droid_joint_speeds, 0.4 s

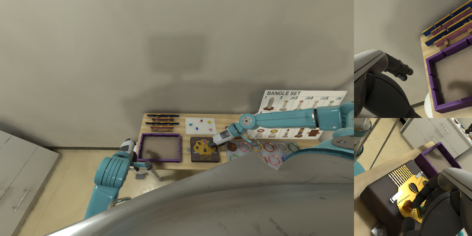R joints 35 75 -84 104 112 -28 -84, 262 -312 856, 1 -1 -100, 16 99 0, 10, tips 17 29 107, 18 64 108, 6 43 74. L joints -7 9 -36 132 -20 -88 32, 319 97 950, 0 0 -100, -100 0 0, 96, tips 15 12 123, 21 -106 124, 4 -106 125. Torso joints 436. Base. Camera 100 -24 1482, 54 -19 -82, -33 -94 0

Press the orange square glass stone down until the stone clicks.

[-0.03, -0.07, 0.01, -0.09, 0.04, 0.01, -0.06, 0.90, 0.000, 0.000, 0.000, 0.000, 0.000, 0.000, 0.000, 0.000, 0.000, 0.00, 0.00, 0.00, 0.00, 0.00, 0.00, 0.00, 0.00, 0.000, 0.000, 0.000, 0.000, 0.000, 0.000, 0.000, 0.000, 0.000, 0.000, 0.000, 0.000, 0.000]
